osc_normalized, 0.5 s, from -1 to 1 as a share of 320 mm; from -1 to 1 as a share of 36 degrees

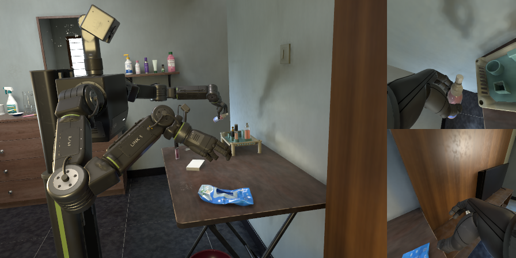R 497 -252 982, 50 50 -71, 71 -71 0, 56, tips 13 5 104, 20 74 105, 5 73 105, -8 34 55, -18 33 50. L 543 631 929, -13 28 -95, -67 -73 -12, 27, tips 13 -18 105, 20 -57 105, 6 -58 105, -9 -36 48, -18 -34 44. Base. Camera 472 -1096 1252, -6 97 -22, 100 4 -6

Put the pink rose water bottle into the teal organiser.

[0.000, 0.000, 0.000, 0.000, 0.000, 0.000, -0.39, 0.000, 0.000, 0.000, 0.000, 0.000, 0.000, 0.000, 0.000, 0.000, 0.000, 0.000, 0.000, 0.000, 0.000, 0.000, 0.106, -0.029, -0.003, -0.223, -0.424, 0.231, 0.71, 0.000, 0.000, 0.000, 0.000, 0.000, 0.000, 0.000, 0.000, 0.000, 0.000, 0.000, 0.000, 0.000, 0.000, 0.000, 0.000, 0.000, 0.000]
